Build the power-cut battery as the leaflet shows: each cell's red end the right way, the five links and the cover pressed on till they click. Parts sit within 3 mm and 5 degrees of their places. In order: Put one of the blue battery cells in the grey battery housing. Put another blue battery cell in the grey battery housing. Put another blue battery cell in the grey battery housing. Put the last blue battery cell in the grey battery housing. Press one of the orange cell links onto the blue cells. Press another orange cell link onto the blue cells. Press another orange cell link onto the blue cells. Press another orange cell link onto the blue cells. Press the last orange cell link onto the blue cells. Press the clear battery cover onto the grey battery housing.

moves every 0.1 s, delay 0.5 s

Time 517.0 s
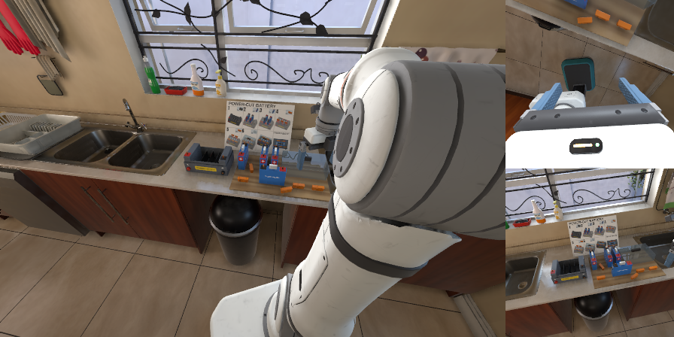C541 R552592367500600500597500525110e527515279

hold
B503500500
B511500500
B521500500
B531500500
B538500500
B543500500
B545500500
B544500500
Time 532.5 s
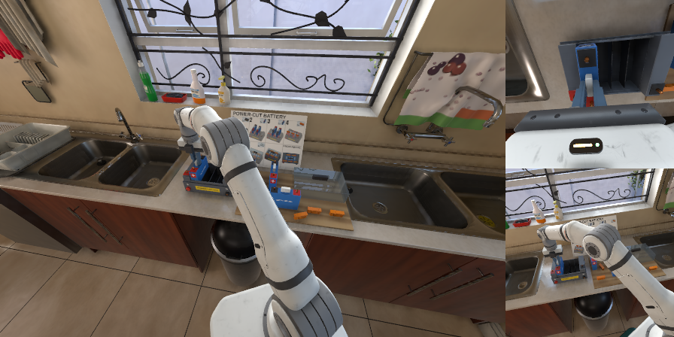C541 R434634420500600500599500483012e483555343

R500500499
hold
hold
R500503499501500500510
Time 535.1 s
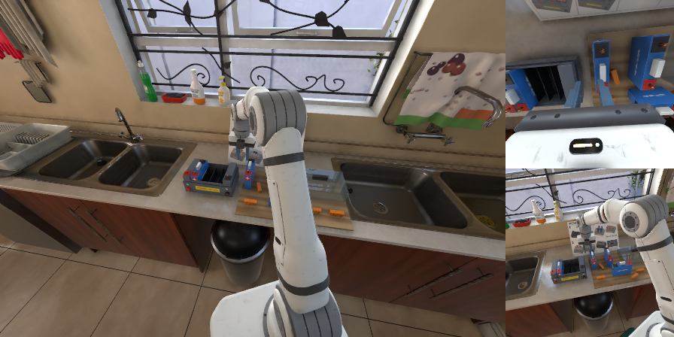C541 R493629422499600500599501483030e513537337

hold
hold
R499500501
hold
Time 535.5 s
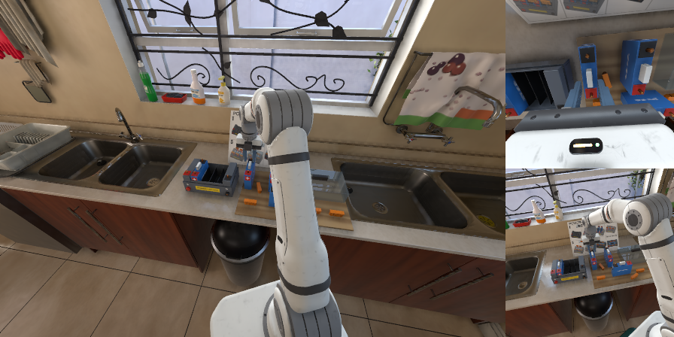C541 R496630422500600500599500483030e513537337

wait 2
R501507499
R501515499
R501521500
R500521500
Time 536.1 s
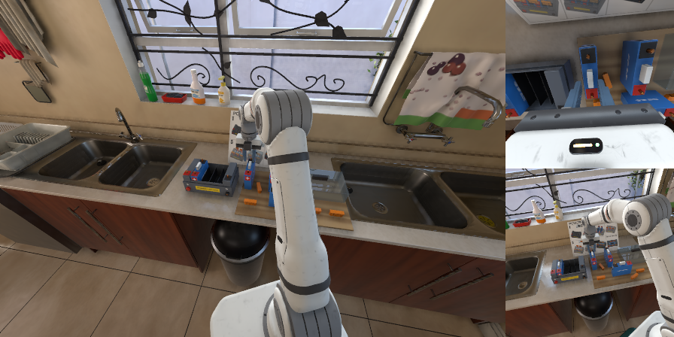C541 R496630422500600500599500483030e513537337

R500513499
R500504500
hold
R500500500500500500470
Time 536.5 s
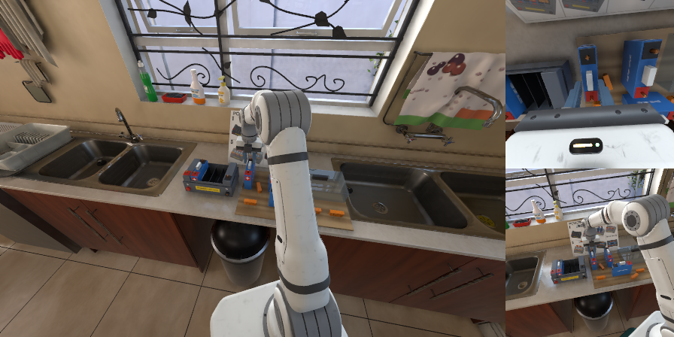C541 R496636422500600500599500483030e513538339

hold
hold
hold
hold
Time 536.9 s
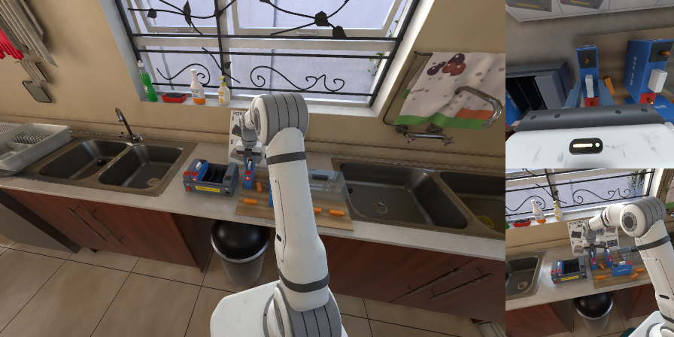C541 R496639422500600500599500483030e513539340

hold
hold
hold
R500491500
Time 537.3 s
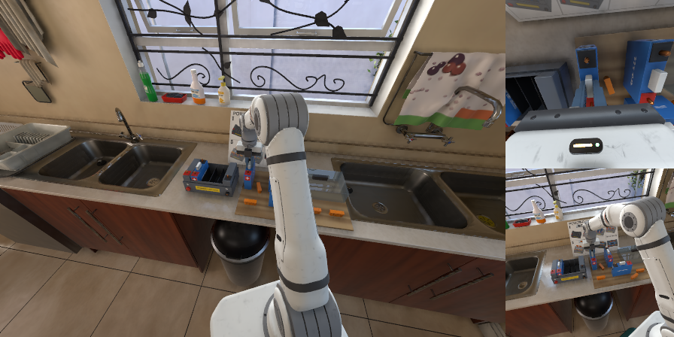C541 R496639422500600500599500483012e513539340

R499479500
R498460500500500500500
R495444499
R488438498
R480442498
R469453497
R460465495
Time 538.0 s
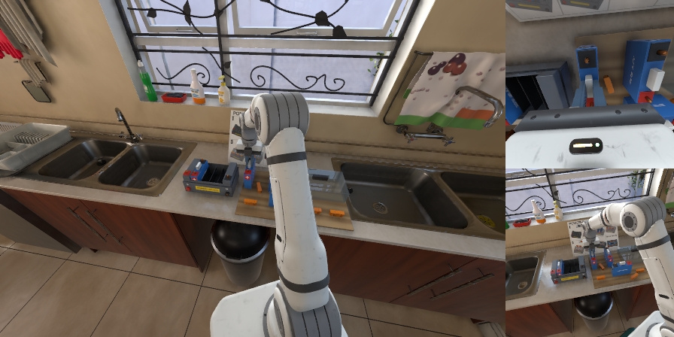C541 R496635422500600499599500483012e513537337

R450482493
R445496493
R444505493
R449509494
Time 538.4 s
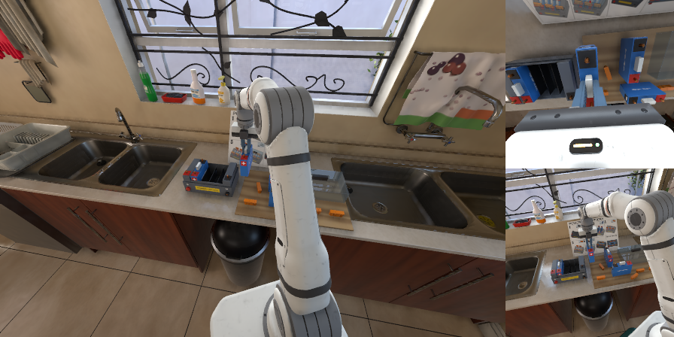C541 R490611421500600499599500483012e511534333

R463509494
R478508496
R491503498
hold
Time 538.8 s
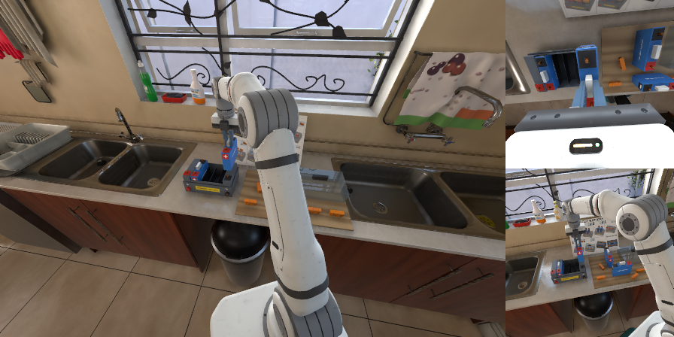C541 R468606419500600500599500483012e501537333

hold
hold
hold
hold
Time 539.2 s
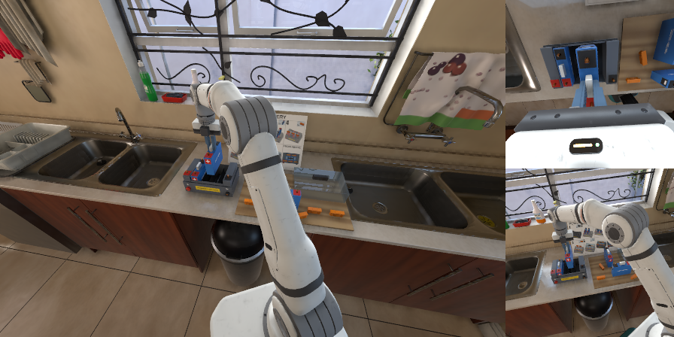C541 R454611417500600500599500483012e496540335

R501496499
hold
hold
R501497499
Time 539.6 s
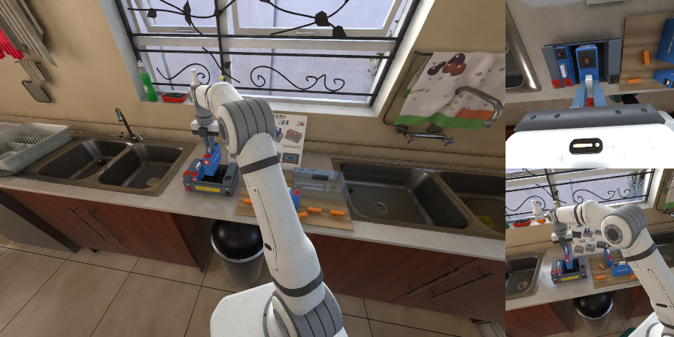C541 R454611417500600500599500483012e496540335

hold
R501497499
R500503499
R500510499
R500515499
R501516499
R501519498
R501521498
R500522499
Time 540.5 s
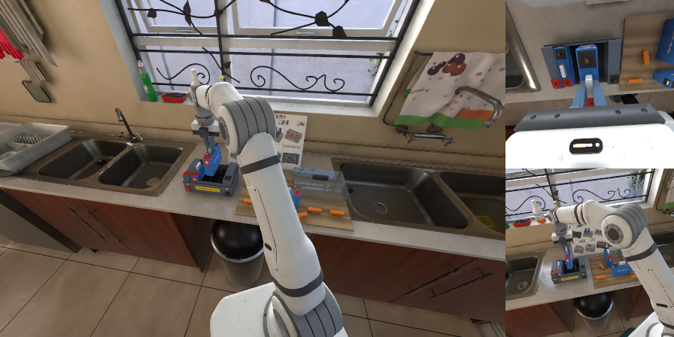C541 R454613417500600500599500483012e496540335

R500522499
R500521499
R501519499
R501516499
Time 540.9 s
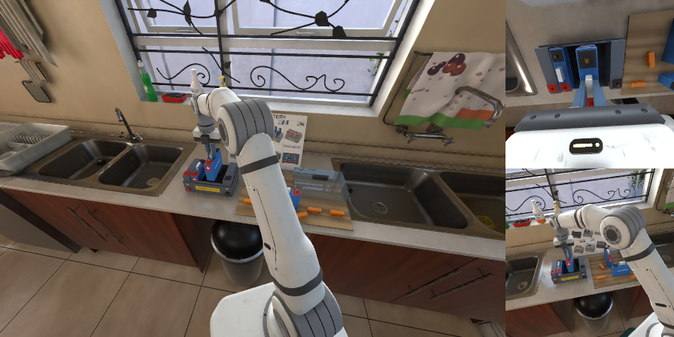C541 R454622417500600500599500483012e495542336

R501513499
R500509499
R500507499
R501503499
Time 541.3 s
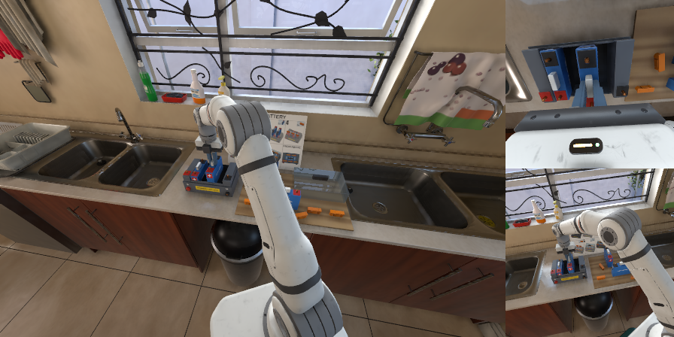C541 R454633417500600500599500483012e494544338

R501500499
hold
hold
R501503499500500500510
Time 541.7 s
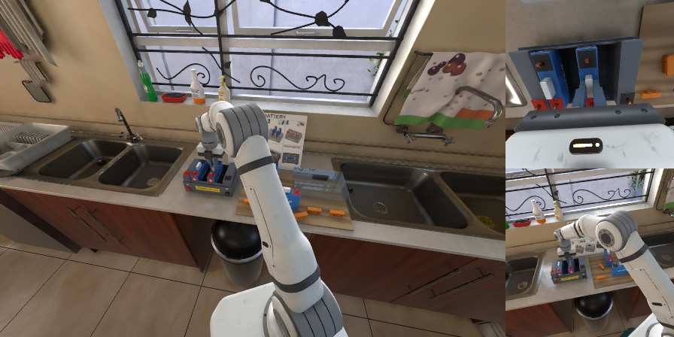C541 R454640417500600500599500483012e493546340

hold
hold
hold
hold
hold
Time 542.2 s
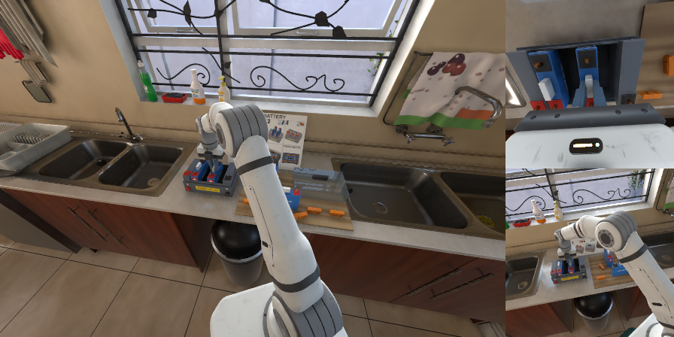C541 R454640417500600500599500483012e493546340

R500494500
R500485500
R502476499
R505472497
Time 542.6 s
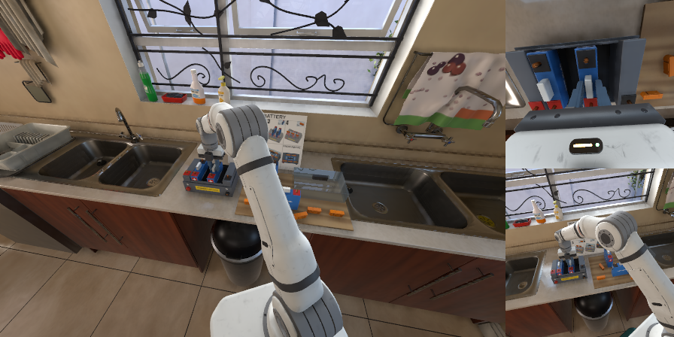C541 R454640417500600500599500483021e493546340

R517475493500504500508
R535485485500511500500
R550493478500519500500
R557497474500527500500
R559499474499533500500
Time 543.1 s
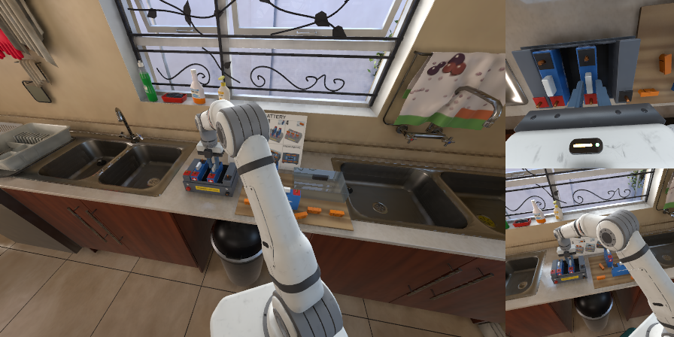C541 R454633416500600500599500483022e495543338

R560499474499538499500
R560499474500540499500
R560498473500541500500
R560498473500541500500
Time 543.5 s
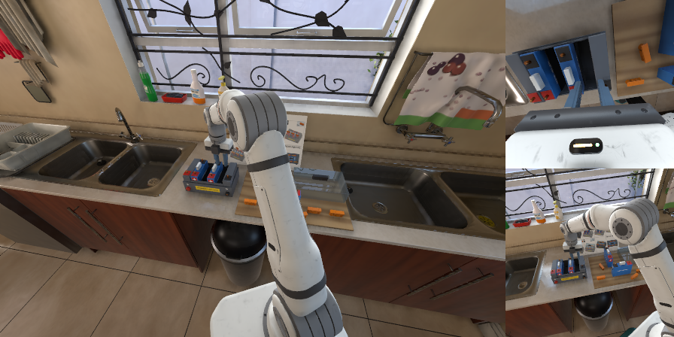C541 R470628410500600500593501463030e505532328

R560499474499540499500
R559501474499537499500
R558502475500533499500
R550504479500525499500
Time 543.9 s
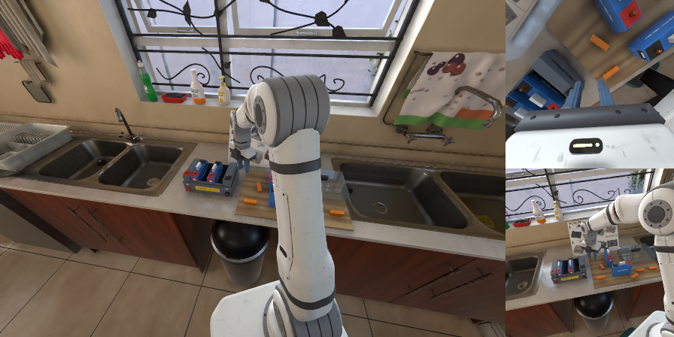C541 R496628398500600500559501419030e517524317

R534506485500516499500
R519506493500509499500
R507503497
hold
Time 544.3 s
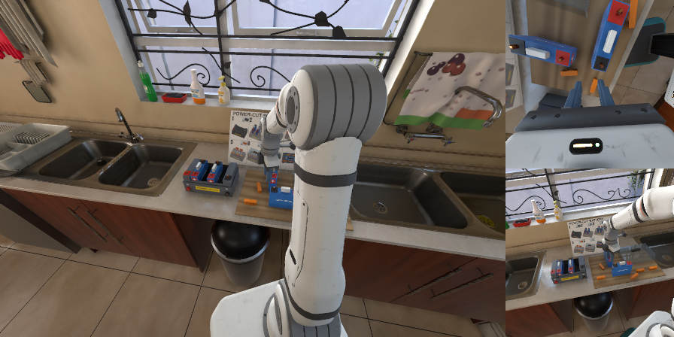C541 R521628387499600500505500400030e526520306

R500500501
hold
R500504501
R499512501
